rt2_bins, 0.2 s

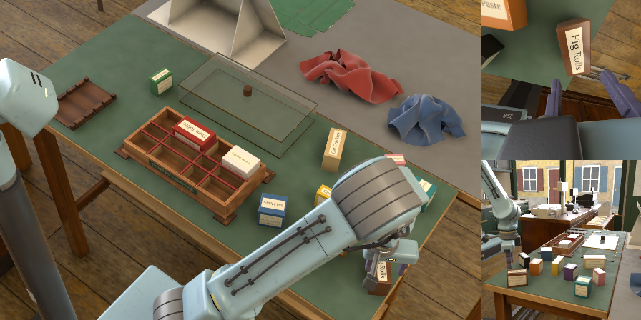R 451 -170 97, 0 -1 -100, 51 -86 1, 56. Base. Camera -263 -319 1219, 53 37 -76, 60 -80 3

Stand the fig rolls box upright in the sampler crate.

0 133 130 124 129 129 128 58 128 128 128
